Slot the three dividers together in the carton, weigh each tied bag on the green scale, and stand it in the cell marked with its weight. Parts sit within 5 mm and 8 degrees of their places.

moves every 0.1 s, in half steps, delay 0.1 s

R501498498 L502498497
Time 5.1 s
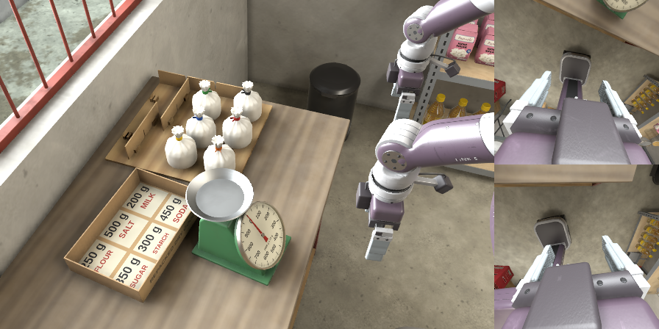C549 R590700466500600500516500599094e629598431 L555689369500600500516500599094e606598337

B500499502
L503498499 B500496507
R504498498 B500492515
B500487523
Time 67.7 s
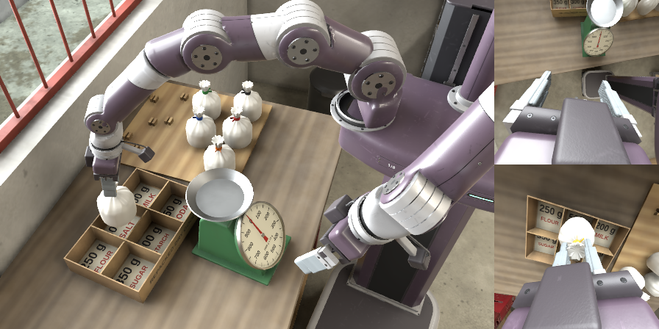C549 R417725423486599499496500600031e480624426 L527668350464588530563500577094e597576360

R501548503
R504544500
R504536500
R504526500
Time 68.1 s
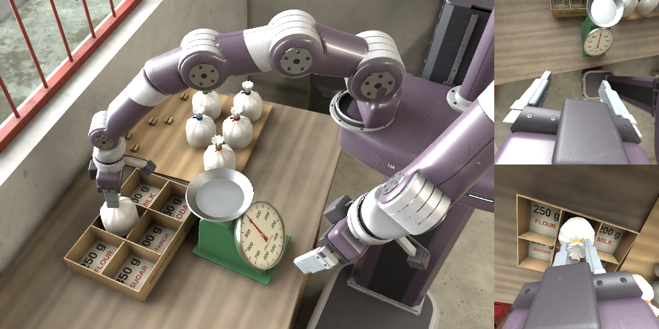C549 R417735423486599499496500600031e479633426 L527668350464588530563500577094e597576360

R504516500
R502504501
R503502502500500500523
R503496502
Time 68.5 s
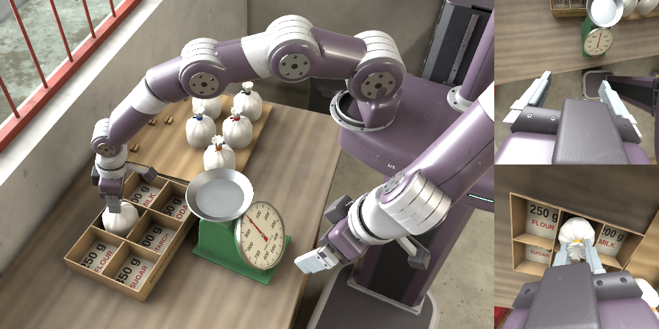C549 R417738423486599499496500600031e479636426 L527668350464588530563500577094e597576360

hold
hold
hold
hold
hold
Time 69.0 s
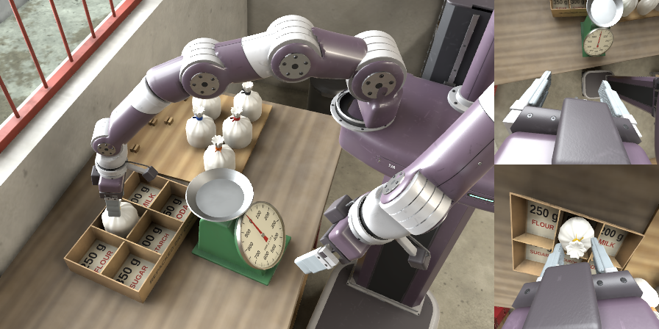C549 R417738424486599499496500600054e479636426 L527668350464588530563500577094e597576360

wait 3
R504496500
hold
R503496502
hold
hold
R504472500
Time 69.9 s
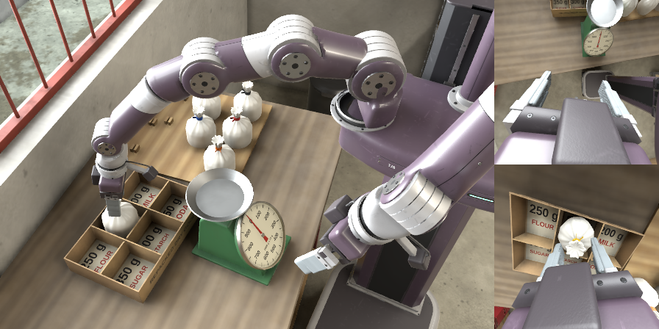C549 R417738424486599499496500600054e479636426 L527668350464588530563500577094e597576360

R507446504
R526436519500504500500
R548444536500508500503
R569460553500512500500
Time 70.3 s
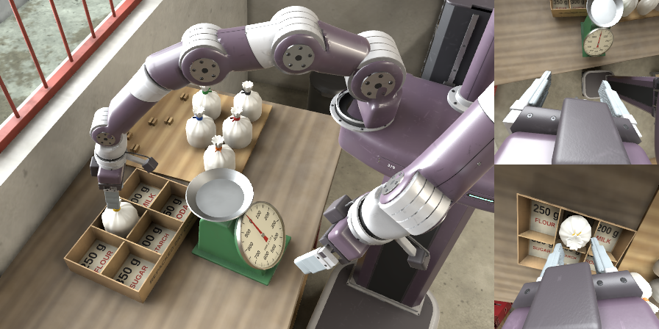C549 R419730425486599500497500600054e480626427 L527668350464588530563500577094e597576360

R581478564500516500500
R585488569501516498500
R587490570501518498500
R587490570499520497500
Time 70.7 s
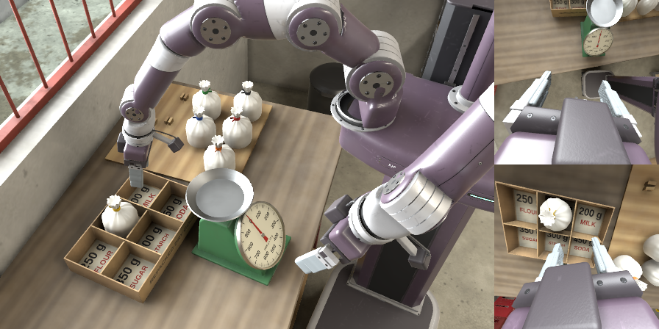C549 R436724439485599501509500600057e488610436 L527668350464588530563500577094e597576360

R588490568499520497503
R589490571501522498500
R589490571501524498500
R587490570500526500500
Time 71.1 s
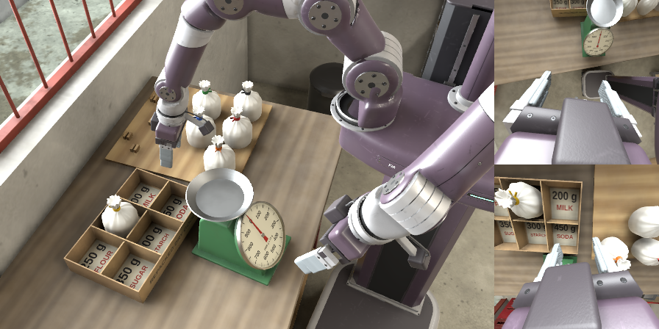C549 R452722452486599503522500598060e494604443 L527668350464588530563500577094e597576360

R587492570500526500500
R589494571501528498500
R583498565501528498500
R559516547501520498503
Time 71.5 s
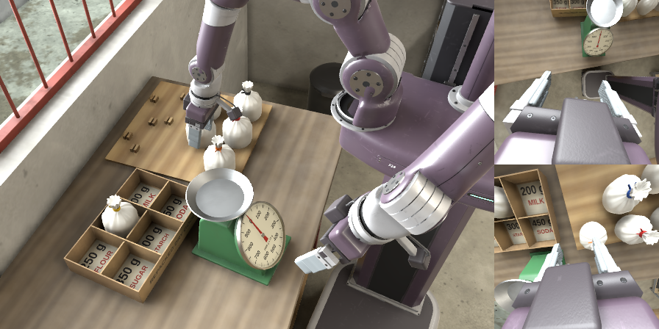C549 R472720468487599506542501591060e504598455 L527668350464588530563500577094e597576360

R534530526501510498500
R514524512501504498500
hold
hold
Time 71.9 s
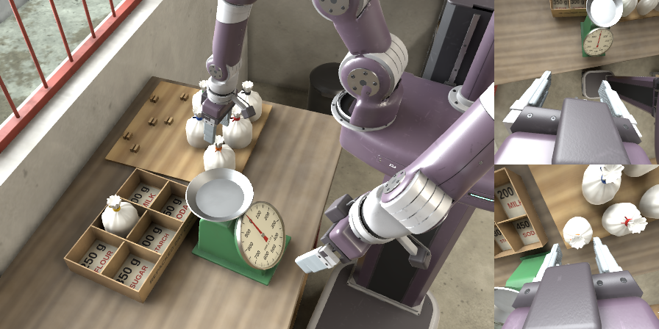C549 R477725472488599507549500587063e504601458 L527668350464588530563500577094e597576360

hold
R504498500
hold
hold
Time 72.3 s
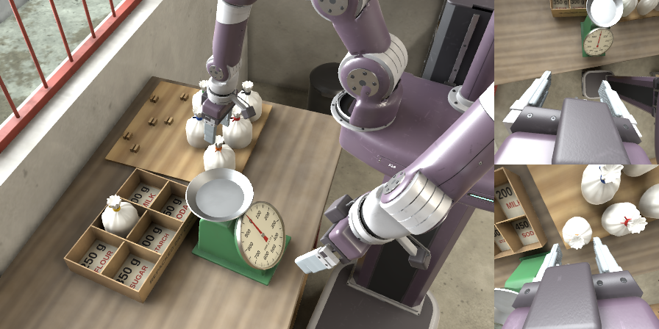C549 R478725472488599507549500587063e504601458 L527668350464588530563500577094e597576360

hold
hold
hold
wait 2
R500524500
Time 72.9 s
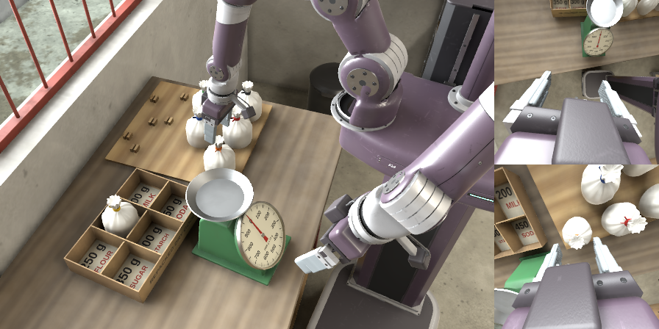C549 R478725472488599507549500587063e504601458 L527668350464588530563500577094e597576360

R500548500e470540517 Le502500501
R500552500e467544518
R500542500499500502460
R503524499501500503460
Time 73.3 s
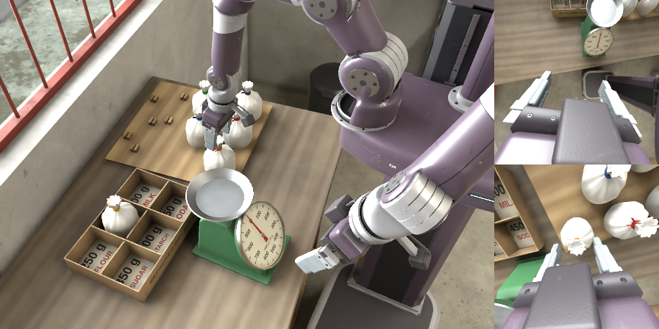C549 R477734472488599507549500587063e499610461 L527668350464588530563500577094e597576360

R503508499501500503460
R503500499500500500470
hold
hold
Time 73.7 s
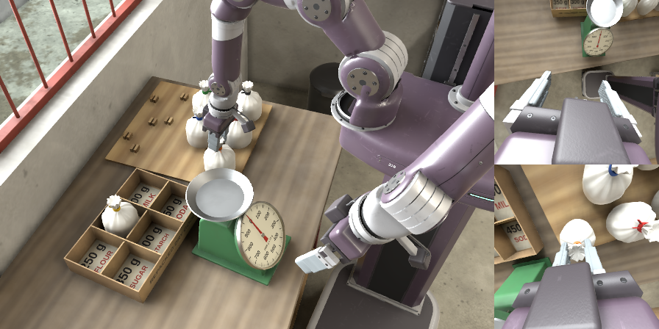C549 R477736472487599507549500587030e498611461 L527668350464588530563500577094e597576360

hold
hold
hold
R504472500
